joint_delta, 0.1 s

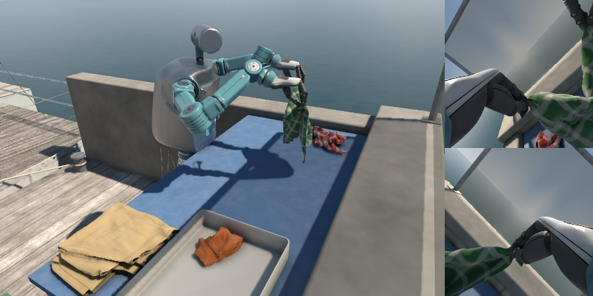R joints 94 65 -53 113 47 -74 48, 604 -345 350, 50 -7 -86, 86 -8 51, 0, tips 15 37 124, 22 50 126, 3 48 124. L joints 113 5 -76 93 38 -85 68, 591 -80 351, 50 -6 -86, -83 25 -50, 0, tips 15 -37 124, 21 -50 126, 7 -49 125. Torso joints 232. Base. Camera 595 -1519 752, -22 86 -46, 97 24 -3

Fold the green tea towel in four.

R515521522517513500485500t505537481i496474486m503490494 L517505514505492502491500t505463481i497526486m499511493 B500500500
